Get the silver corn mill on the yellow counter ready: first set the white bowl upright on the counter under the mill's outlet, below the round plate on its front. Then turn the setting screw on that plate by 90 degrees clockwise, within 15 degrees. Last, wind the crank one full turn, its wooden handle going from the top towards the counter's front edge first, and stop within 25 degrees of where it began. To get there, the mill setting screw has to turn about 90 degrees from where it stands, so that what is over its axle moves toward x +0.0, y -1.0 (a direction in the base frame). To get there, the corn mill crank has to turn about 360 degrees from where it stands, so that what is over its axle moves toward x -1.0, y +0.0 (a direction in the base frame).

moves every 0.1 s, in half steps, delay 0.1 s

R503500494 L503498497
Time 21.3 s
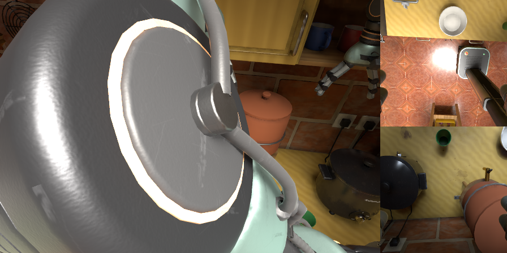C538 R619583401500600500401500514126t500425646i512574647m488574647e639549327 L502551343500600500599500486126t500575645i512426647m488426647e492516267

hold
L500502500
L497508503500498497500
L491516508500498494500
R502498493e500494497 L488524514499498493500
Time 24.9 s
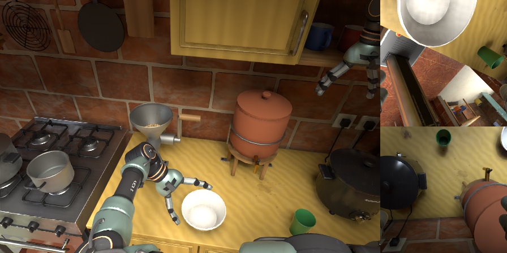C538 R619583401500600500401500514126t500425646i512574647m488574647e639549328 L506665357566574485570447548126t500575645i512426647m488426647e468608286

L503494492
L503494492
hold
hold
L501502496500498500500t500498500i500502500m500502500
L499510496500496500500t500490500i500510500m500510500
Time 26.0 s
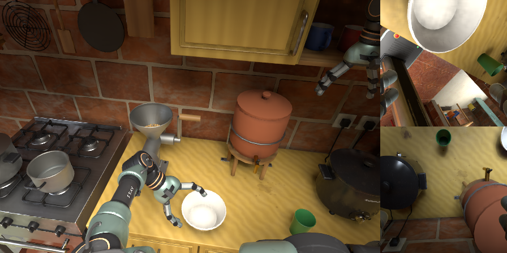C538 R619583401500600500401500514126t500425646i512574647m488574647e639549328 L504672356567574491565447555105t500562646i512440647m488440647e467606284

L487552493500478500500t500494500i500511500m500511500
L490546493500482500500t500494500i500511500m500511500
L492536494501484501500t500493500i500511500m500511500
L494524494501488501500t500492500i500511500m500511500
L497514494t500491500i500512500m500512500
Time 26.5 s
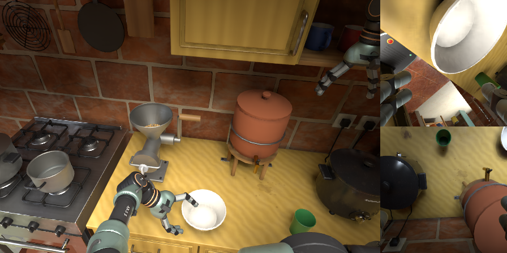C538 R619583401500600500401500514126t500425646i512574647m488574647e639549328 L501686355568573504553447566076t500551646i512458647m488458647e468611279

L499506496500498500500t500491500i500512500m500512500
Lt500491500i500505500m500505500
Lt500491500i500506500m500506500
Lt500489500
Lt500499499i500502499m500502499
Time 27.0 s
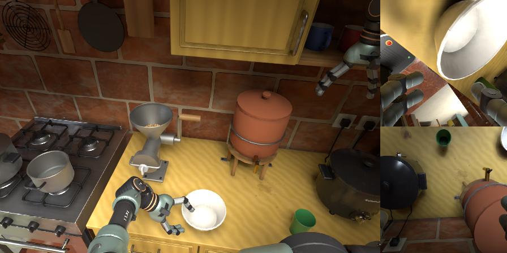C538 R619583401500600500401500514126t500425646i512574647m488574647e639549328 L500688355568573505552447567053t500539646i512469647m488469647e469612279

L503496497t500492498i500507498m500507498
Lt500495500i500503500m500503500
L504502499t500495500
L508510500t500496501i500500501m500500501
L514522503t500498500i500502500m500502500
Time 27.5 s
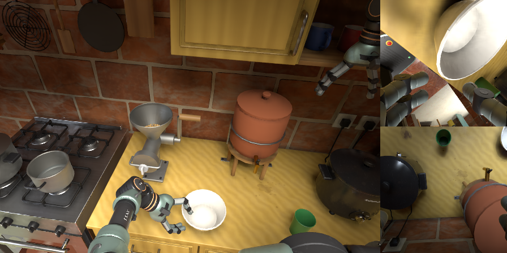C538 R619583401500600500401500514126t500425646i512574647m488574647e639549328 L500688355568573505552447567039t500530645i512475646m488475646e469613279

L517534506t500492498i500507498m500507498
L520542509t500495500i500504500m500504500
L521544510t500496500i500504500m500504500
L522542509t500497501i500502501m500502501
L520538506t500496500i500504500m500504500
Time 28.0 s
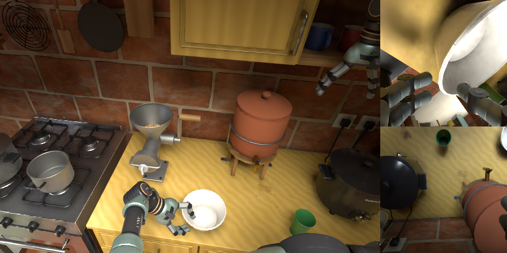C538 R619583401500600500401500514126t500425646i512574647m488574647e639549328 L504698357568573505552447567028t500524645i512479646m488479646e477626280

L515528505t500496500i500504500m500504500
L511518503t500495500i500505500m500505500
L507512502t500496500i500504500m500504500
L504508499t500496500i500504500m500504500
Lt500496500i500505500m500505500
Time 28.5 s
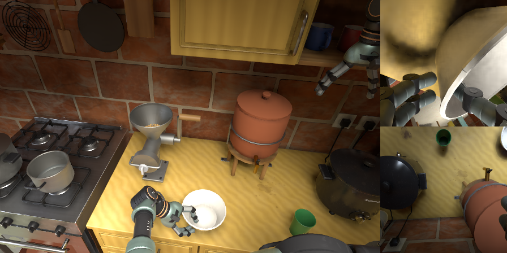C538 R619583401500600500401500514126t500425646i512574647m488574647e639549328 L508705359568573505552447567016t500518645i512484646m488484646e483634283

Lt500496500
Lt500496500i500505500m500505500
Lt500496500i500505500m500505500
L503492497t500496500i500500499m500505500
L503484497t500496500i500499500m500505500
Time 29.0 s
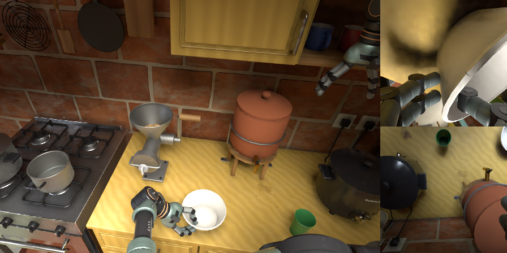C538 R619582401500600500401500514126t500425646i512574647m488574647e639549328 L508706359568573505552447567005t500512645i512490647m488491647e484634283

L501472499t500496500m500504500
L501462499t500496500
L503458497t500495497i500505498m500505497
L501458496t500487493i500512495m500512494
L500468497t500479487i500519491m500518490
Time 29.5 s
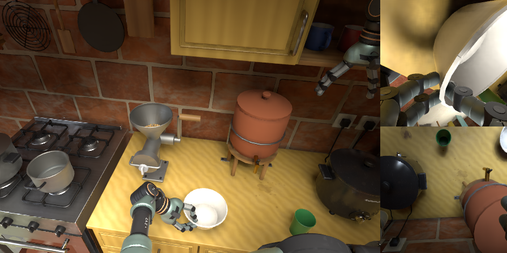C538 R619583401500600500401500514126t500425646i512574647m488574647e639549328 L508699359568574505552447567000t500508646i512489647m488494647e480630281

L500478497
L503488497t500479487m500517491
Lm500516492
Lt500479488
hold
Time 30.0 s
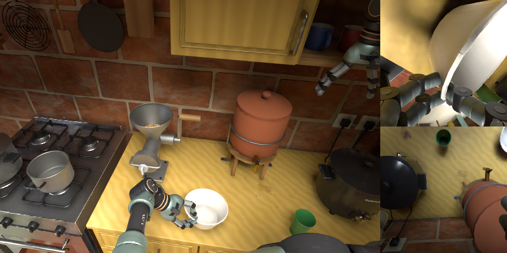C538 R619583401500600500401500514126t500425646i512574647m488574647e639549328 L508695359568574505552448567000t500507644i512490646m488496646e477626281

L500496497501498499500
L492492500501496499500
L479490504503492500500
L460488508504484499500
L443486513506476497500
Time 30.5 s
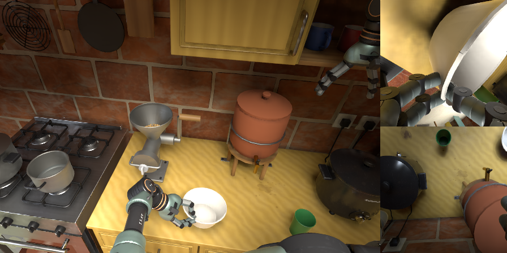C538 R619583401500600500401500514126t500425646i512574647m488574647e639549328 L506694360567573507550447568000t500507644i512490646m488496646e476625281

L428486517506468497500
L419488520506466497500
L415492521507464499500
L413498522507462499500
L416502522506464497500
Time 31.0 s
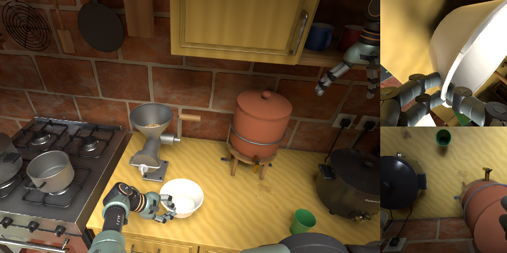C538 R619582401500600500401500514126t500425646i512574647m488574647e639549328 L486692366564571529528443577000t500507644i512490646m488496646e470616279

L418506521506464497500
L425512520507466499500
L430518517506470500500
L449524513504478499500
L467528506503486500500
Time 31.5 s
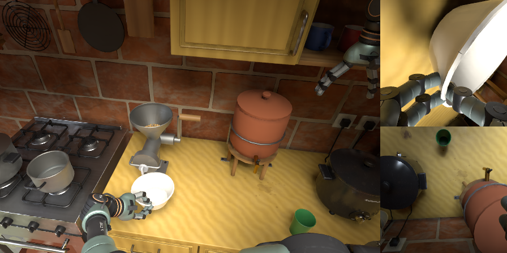C538 R619583401500600500401500514126t500425646i512574647m488574647e639549328 L464695373552568551502439579000t500507644i512490646m488496646e473619283

L486530503501492501500
L497530500501496501500
L503528497
L503526494t500484491i500512495m500512494
L504528496t500494498i500504499m500504499
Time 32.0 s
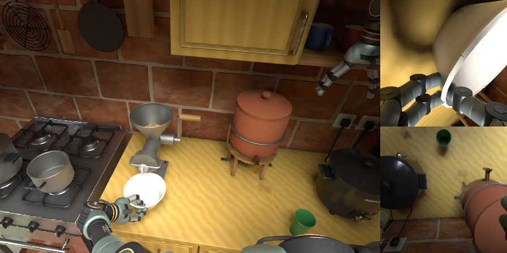C538 R619582400500600500401500514126t500425646i512574647m488574647e639549328 L459702374549567556496438578000t500507644i512492645m488497645e478625290

L504526501t500500499i500497501m500498501
Lt500501500i500495502m500497501
Lt500503500i500494501m500497500
Lt500503500i500494501m500496500
Lt500510500i500490501m500488500
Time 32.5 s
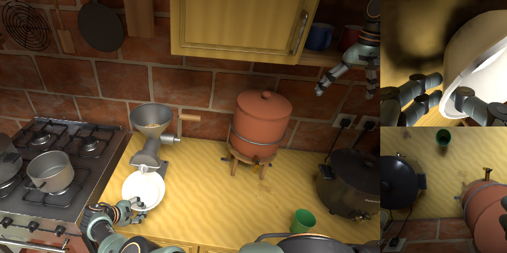C538 R618583402500600499401500514126t500425646i512574647m488574647e639549328 L459707375549568555496438579003t500511645i512489646m488493646e481627294

Lt500510500i500493501
L503496494t500510500i500495500m500491500
Lt500503500
Lt500502500i500497500m500495500
L501490496t500502500i500496500m500495500
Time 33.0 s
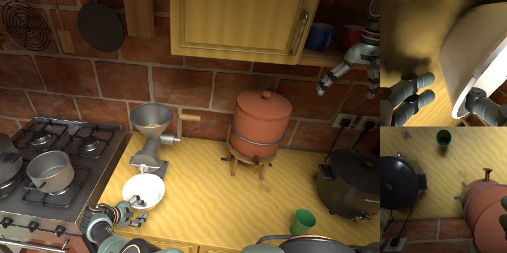C538 R619582401500600500401500514126t500425646i512574647m488574647e639549327 L459707374548568555496438579024t500522645i512481646m488482647e481627293

L499480490i500496500
L496466482
L495454474
L496446473500496497500
L496440476503488492500
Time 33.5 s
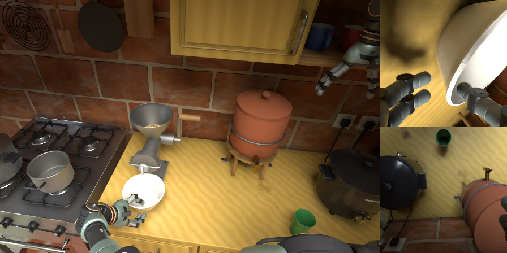C538 R619582401500600500401500514126t500425646i512574647m488574647e639549328 L458701371548568555497439579030t500524645i512477646m488477647e475623285

L500444486505476482500
L501448496506466472500
L503454506509458463500
L504460513512452458500
L505462514514450451500
